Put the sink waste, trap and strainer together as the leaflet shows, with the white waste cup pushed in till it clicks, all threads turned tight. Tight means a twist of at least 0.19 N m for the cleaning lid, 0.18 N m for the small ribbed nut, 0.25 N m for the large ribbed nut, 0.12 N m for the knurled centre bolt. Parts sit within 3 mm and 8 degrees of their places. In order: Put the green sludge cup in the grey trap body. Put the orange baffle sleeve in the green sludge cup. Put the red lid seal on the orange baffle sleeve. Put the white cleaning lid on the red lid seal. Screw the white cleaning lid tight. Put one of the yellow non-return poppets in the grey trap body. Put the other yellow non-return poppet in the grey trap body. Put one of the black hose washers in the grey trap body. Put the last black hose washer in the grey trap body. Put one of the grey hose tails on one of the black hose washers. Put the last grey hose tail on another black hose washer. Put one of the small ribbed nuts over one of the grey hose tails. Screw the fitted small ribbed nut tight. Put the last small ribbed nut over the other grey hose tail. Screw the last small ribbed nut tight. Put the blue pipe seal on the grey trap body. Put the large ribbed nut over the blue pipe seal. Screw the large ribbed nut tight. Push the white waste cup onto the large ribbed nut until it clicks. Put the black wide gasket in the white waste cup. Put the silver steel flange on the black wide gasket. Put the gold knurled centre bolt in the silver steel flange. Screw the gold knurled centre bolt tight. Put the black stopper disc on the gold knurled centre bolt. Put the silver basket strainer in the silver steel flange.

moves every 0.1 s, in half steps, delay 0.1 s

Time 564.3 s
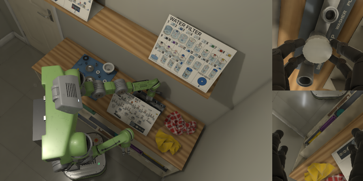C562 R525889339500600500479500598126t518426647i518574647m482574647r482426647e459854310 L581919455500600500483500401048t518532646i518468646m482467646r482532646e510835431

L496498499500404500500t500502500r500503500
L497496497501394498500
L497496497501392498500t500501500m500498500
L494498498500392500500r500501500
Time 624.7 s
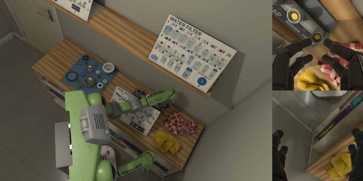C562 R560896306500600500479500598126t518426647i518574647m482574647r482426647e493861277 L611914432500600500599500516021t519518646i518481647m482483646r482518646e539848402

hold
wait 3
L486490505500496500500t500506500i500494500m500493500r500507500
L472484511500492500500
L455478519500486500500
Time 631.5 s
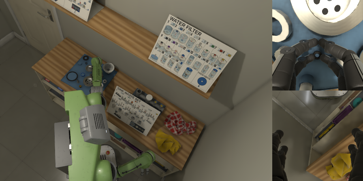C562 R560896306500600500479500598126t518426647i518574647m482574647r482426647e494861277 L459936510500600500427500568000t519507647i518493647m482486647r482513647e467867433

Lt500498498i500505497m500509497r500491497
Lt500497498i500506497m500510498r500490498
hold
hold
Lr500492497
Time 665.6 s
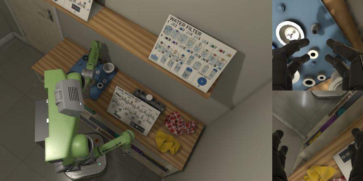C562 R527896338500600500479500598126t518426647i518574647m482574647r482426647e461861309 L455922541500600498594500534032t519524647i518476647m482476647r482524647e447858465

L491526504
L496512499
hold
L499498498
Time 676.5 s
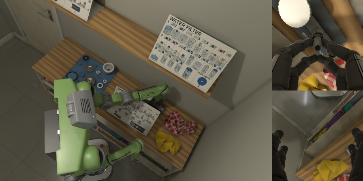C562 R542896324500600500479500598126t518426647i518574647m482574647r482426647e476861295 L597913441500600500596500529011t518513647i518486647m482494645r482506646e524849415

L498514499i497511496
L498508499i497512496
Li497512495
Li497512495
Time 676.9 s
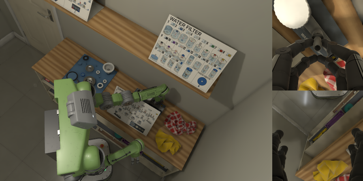C562 R542896324500600500479500598126t518426647i518574647m482574647r482426647e476861295 L597916441500600500596500529011t518513647i518486647m482494645r482506646e524850416

L496498499i497512495
Li497512496
Li497512496
Li497510496m500507497r500493497
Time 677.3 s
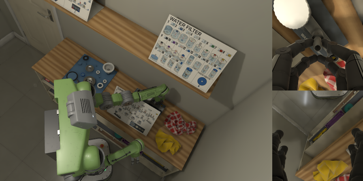C562 R542896324500600500479500598126t518426647i518574647m482574647r482426647e476861295 L597916441500600500596500529011t518513647i518486647m482494645r482506646e524850416

L499498498500498500500t500497499i499505498m500503499r500497499
Lt500501500i500500499m500499500r500501500
Li500499500
L496498499t500502500i500499500m500498500r500502500
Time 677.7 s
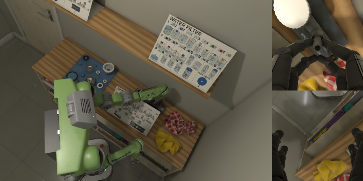C562 R542896324500600500479500598126t518426647i518574647m482574647r482426647e476861295 L597916441500600500596500530013t518514647i518485647m482493646r482507646e524850416

L496494499500502500500t500502500i500498500m500498500r500502500
L498486499t500504500i500496500m500496500r500504500
L498478499t500505500i500495500m500490501r500510501
L496472499t500503500i500497500
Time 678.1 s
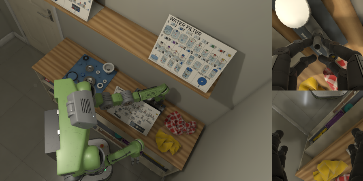C562 R542896324500600500479500598126t518426647i518574647m482574647r482426647e476861295 L597914441500600500596500529021t518518647i518482647m482489646r482511646e524849416

L497478497i500499500
Lm500496500r500504500
hold
hold
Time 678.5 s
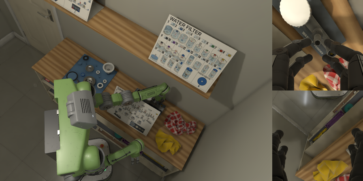C562 R542896324500600500479500598126t518426647i518574647m482574647r482426647e476861295 L597911441500600500596500529023t518519647i518480647m482482647r482519647e524849415

L491484502500496500500m500499500r500501500
L481472507500494500500t500505500i500496500m500495500r500505500
L465464515500492500500
L446464524500490500500
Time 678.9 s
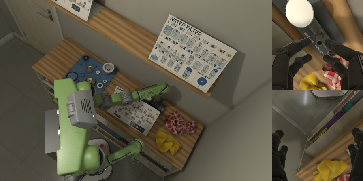C562 R542896324500600500479500598126t518426647i518574647m482574647r482426647e476861295 L594907443500600500595500532029t518523647i518478647m482478647r482522647e521850416

L424464535500484500500
L408466541499482502500
L402466546499480502500
L402466548499480502500
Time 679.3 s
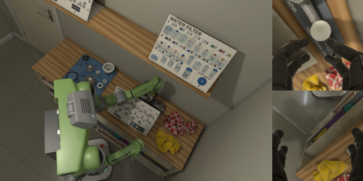C562 R542896324500600500479500598126t518426647i518574647m482574647r482426647e476861295 L576899451501600501590498544032t518524647i518476647m482476647r482524647e508856418

L400466547499478504500
L400468547499478504500
L400474547499478504500
L398480546499480504500
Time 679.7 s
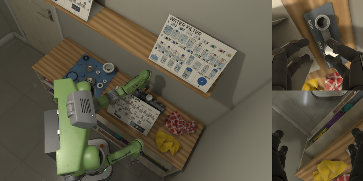C562 R542896324500600500479500598126t518426647i518574647m482574647r482426647e476861295 L555893462501600500582499558032t518524647i518476647m482476647r482524647e495856419

L395488548499480502500
L393494549499478502500
L393498549499478502500
L395498548499478504500
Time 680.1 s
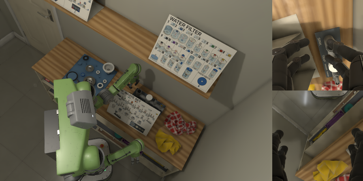C562 R542896324500600500479500598126t518426647i518574647m482574647r482426647e476861295 L533891472501600500572499570032t518524647i518476647m482476647r482524647e482856420

L395498548499478504500
L395498548499480502500
L394502545499480502500
L393506541501478502500
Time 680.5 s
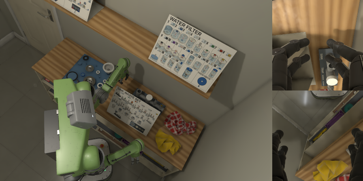C562 R542896324500600500479500598126t518426647i518574647m482574647r482426647e476861295 L511891482501600500560500580032t518524647i518476647m482476647r482524647e473855421

L393516535501478502500
L394526529501478502500
L394536523499478502500
L393540518499480502500
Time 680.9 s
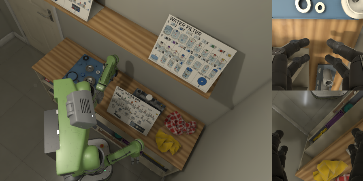C562 R542896324500600500479500598126t518426647i518574647m482574647r482426647e476861295 L492895489500600500548500588032t518524647i518476647m482476647r482524647e467858421

L395540512499480502500
L396540509502478501500
L395540506502478501500
L393542504501480502500
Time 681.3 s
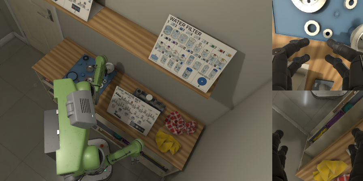C562 R542896324500600500479500598126t518426647i518574647m482574647r482426647e476861295 L469904492501600500534500594032t518524647i518476647m482476647r482524647e460864419

L395542504499480502500
L396542507499478502500
L395542506501478502500
L397540505501480502500
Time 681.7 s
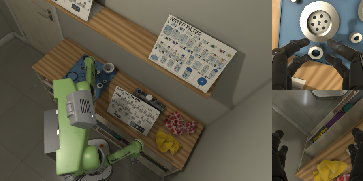C562 R542896324500600500479500598126t518426647i518574647m482574647r482426647e476861295 L444915493500600499517500599032t518524647i518476647m482476647r482524647e452870419

L401538504502480501500
L407536505502482501500
L422530503501484502500
L439522502501486502500
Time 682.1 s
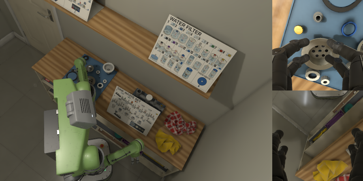C562 R542896324500600500479500598126t518426647i518574647m482574647r482426647e476861295 L426922495501600500505500600032t518524647i518476647m482476647r482524647e448873421

L456516500501490502500
L473510501500494500500
L488504499
hold
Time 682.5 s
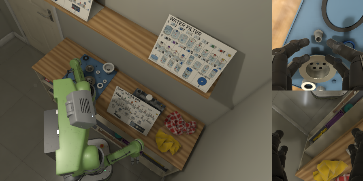C562 R542896324500600500479500598126t518426647i518574647m482574647r482426647e476861295 L418926495501600499498501600032t518524647i518476647m482476647r482524647e444873424

L499498498501500502500
hold
hold
hold
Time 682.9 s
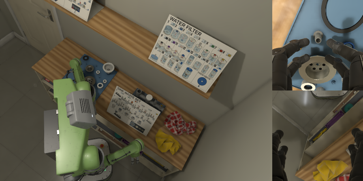C562 R542896324500600500479500598126t518426647i518574647m482574647r482426647e476861295 L418926495500600500498500600032t518524647i518476647m482476647r482524647e444874423

hold
L502500499
hold
L502498499
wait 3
L499516498t500494500i500506500m500505500r500495500
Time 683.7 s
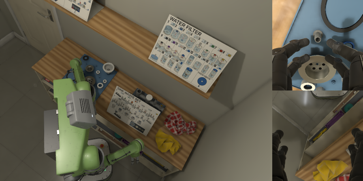C562 R542896324500600500479500598126t518426647i518574647m482574647r482426647e476861295 L418926495499600500498500600032t518524647i518476647m482476647r482524647e444874423

L499534498501500498500
L501540498t500494500i500506500m500505500r500495500
L501534498t500494500i500506500m500505500r500495500
L501522498t500494500i500506500m500505500r500495500
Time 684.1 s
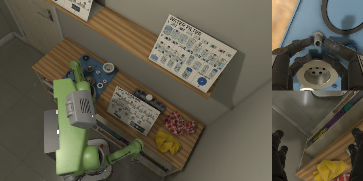C562 R542896324500600500479500598126t518426647i518574647m482574647r482426647e476861295 L418933495500600500498500600020t518518647i518482647m482481647r482519647e444876423

L501510498t500494500i500506500m500505500r500495500
Lt500494500i500503500m500505500r500495500
Lt500499499i500501499m500505500r500495500
Lm500505500r500495500
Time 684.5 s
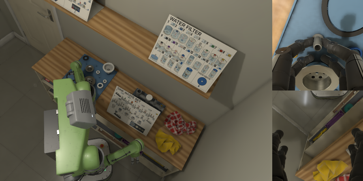C562 R542896324500600500479500598126t518426647i518574647m482574647r482426647e476861295 L418935495500600500498500600012t518513648i518485648m482487647r482513647e444876423

Lm500505500r500495500
Lm500505500r500495500
Lm500505500r500495500
Lt500498499i500504498m500503498r500497498
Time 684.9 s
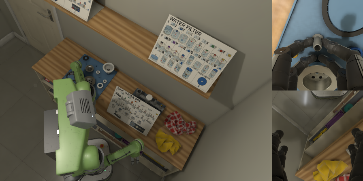C562 R542896324500600500479500598126t518426647i518574647m482574647r482426647e476861295 L418935495500600500498500600014t518514647i518485647m482492647r482508647e444876423

Lt500494498i500509497m500507497r500493497
Lt500492497i500511496m500509495r500491495
Lm500508496r500492496
Li500511496m500508496r500492496
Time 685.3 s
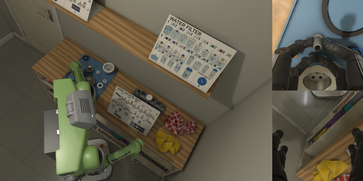C562 R542896324500600500479500598126t518426647i518574647m482574647r482426647e476861295 L418935495500600500498500600011t518513646i518486646m482494646r482506646e444877423

L501492498
L501484498
L501472498
L505464497
L519456497
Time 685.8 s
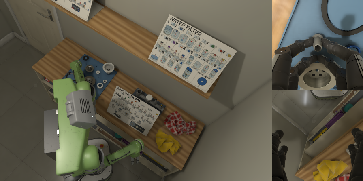C562 R542896324500600500479500598126t518426647i518574647m482574647r482426647e476861295 L418931495500600500498500600011t518513646i518486646m482494646r482506646e444875423

L535454495
L543460495
L545470496
L537480496
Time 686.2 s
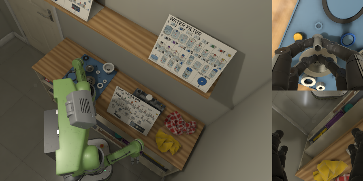C562 R542896324500600500479500598126t518426647i518574647m482574647r482426647e476861295 L425923495500600501498499600011t518513646i518486646m482494646r482506646e447874422

L526486497
L513492497
hold
hold
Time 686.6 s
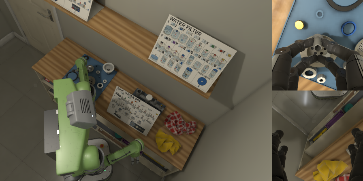C562 R542896324500600500479500598126t518426647i518574647m482574647r482426647e476861295 L431920494500600500498500600011t518513646i518486646m482494646r482506646e448873421

hold
B504497500
B515492499
B527486499
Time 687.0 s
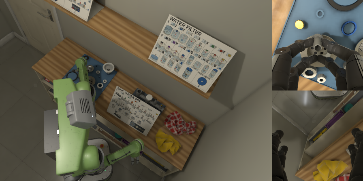C562 R543896324500600500479500598126t518426647i518574647m482574647r482426647e479861294 L431920494501600500498500600011t518513646i518486646m482494646r482506646e451873420

B533483499
B529484499
B516491499
hold
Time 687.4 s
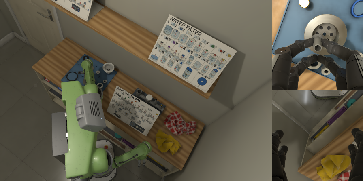C562 R559897319499600500480500598126t518426647i518574647m482574647r482426647e491861291 L448920490500600500498500600011t518513646i518486646m482494646r482506646e464873416

hold
hold
hold
hold
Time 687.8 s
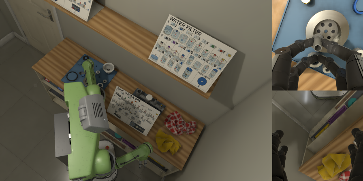C562 R554895320501600500479500598126t518426647i518574647m482574647r482426647e490861291 L444920490501600500498500600011t518513646i518486646m482494646r482506646e463873417

hold
hold
hold
hold
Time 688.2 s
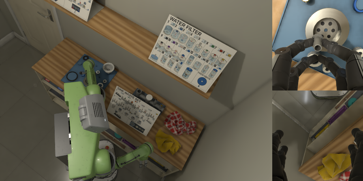C562 R558896319500600500480500598126t518426647i518574647m482574647r482426647e491861291 L447920490500600500498500600011t518513646i518486646m482494646r482506646e463873417

hold
L510492501
L531482502500502500500
L548474505500504500500
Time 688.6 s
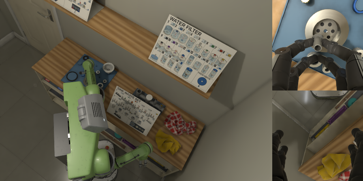C562 R556896319500600500479500598126t518426647i518574647m482574647r482426647e491861291 L447919491500600500498500600011t518513646i518486646m482494646r482506646e464872417

L562466509500506500500
L576458510500508500500
L588452513500508500500
L596450514500510500500
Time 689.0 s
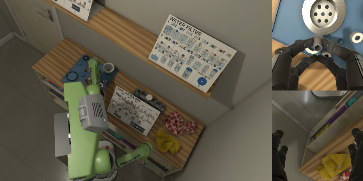C562 R557896319500600500479500598126t518426647i518574647m482574647r482426647e491861291 L462911493500600500503500600011t518513646i518486646m482494646r482506646e469869419

L598450514501510498500
L601454511501510498500
L601456509501510498500
L604460508501510498500
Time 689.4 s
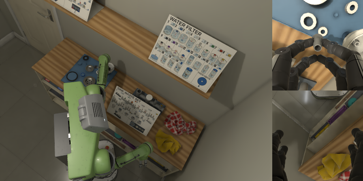C562 R557896319500600500479500598126t518426647i518574647m482574647r482426647e491861291 L483902496500600500511500599011t518513646i518486646m482494646r482506646e476863424

L604468506499510498500
L607478504500510500500
L610486501500510500500t500492497i500510497
L609492496501510498500
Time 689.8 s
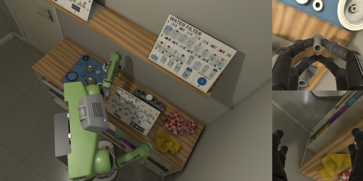C562 R557896319500600500479500598126t518426647i518574647m482574647r482426647e491861291 L506896497499600500518500598011t518513646i518486646m482494646r482506646e485858429

L607496488501508498500
L602496468501510498500
L595496449501510498500
L590496437501510498500
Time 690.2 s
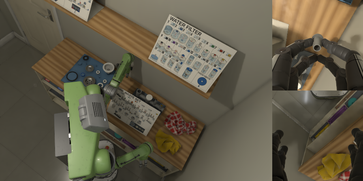C562 R557896319500600500479500598126t518426647i518574647m482574647r482426647e491861291 L529895493499600499525501597011t518513646i518486647m482494646r482506646e495858429

L589496433501510498500
L589498433501510498500
L587502432501510498500
L587502432501510498500
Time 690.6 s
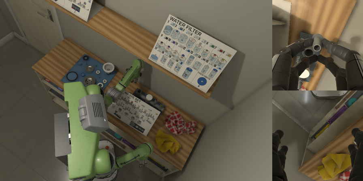C562 R557896319500600500479500598126t518426647i518574647m482574647r482426647e491861291 L549895480499600500532500595011t518513646i518486647m482494646r482506646e503859424

L589500433501510498500
L587500432499510498500
L587500432499510498500
L587500431500510500500
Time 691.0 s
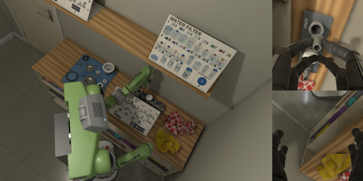C562 R557896319500600500479500598126t518426647i518574647m482574647r482426647e491861291 L566896467500600500538500592011t518513646i518485647m482494646r482506646e510859420

L587500431501510498500
L587502432501510498500
L586506434501508498500
L588512435499510498500
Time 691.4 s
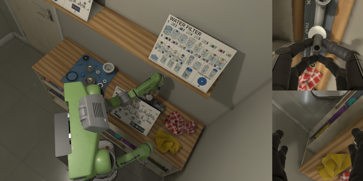C562 R557896319500600500479500598126t518426647i518574647m482574647r482426647e491861291 L587897451499600500546500589011t518513646i518485647m482494646r482506646e524857415

L585520438499510498500
L577532446501510498500
L566544454501508496500
L551546464501506496500
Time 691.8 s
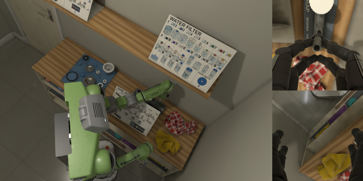C562 R557896319500600500479500598126t518426647i518574647m482574647r482426647e491861291 L603902440499600500551501586011t518513646i518485647m482494646r482506646e533854412

L534542476501506496500
L518532486
L508522494499504498500
L502510499
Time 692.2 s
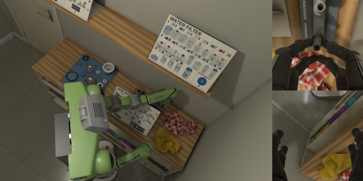C562 R557896319500600500479500598126t518426647i518574647m482574647r482426647e490861291 L612911434499600500555500583011t518513646i518485647m482494646r482506646e539851410

L498504501501500498500
hold
hold
hold
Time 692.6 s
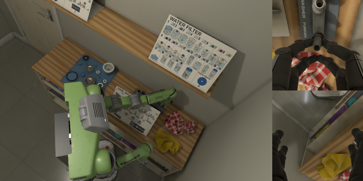C562 R557896319500600500479500598126t518426647i518574647m482574647r482426647e490861291 L612912434500600500556500583011t518513646i518485647m482494646r482506646e539852410

hold
L496498499
L494498500
hold
hold
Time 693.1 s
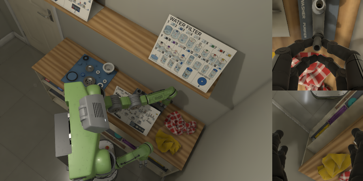C562 R557896319500600500479500598126t518426647i518574647m482574647r482426647e490861291 L612912434500600500556500583011t518513646i518485647m482494646r482506646e538852410

hold
L501502498498500501500
L502506499
L502510501498500501500
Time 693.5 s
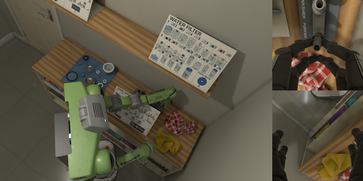C562 R557896319500600500479500598126t518426647i518574647m482574647r482426647e490861291 L612913434499600499556501583011t518513646i518485647m482494646r482506646e539852410

L500514500498500501500
L498512499498500501500t500494498i500512496
L496508499
hold
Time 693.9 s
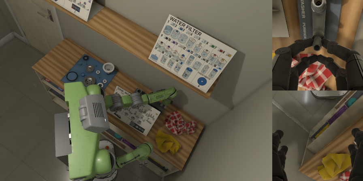C562 R557896319500600500479500598126t518426647i518574647m482574647r482426647e490861291 L613916434498600497556504583011t518513646i518486647m482494646r482506646e541849411

hold
Lt500495498i500508497m500506498r500494498
L498500499500498500500t500498499i500503499m500502499r500498499
L498498499t500501500i500499500m500499500r500501500
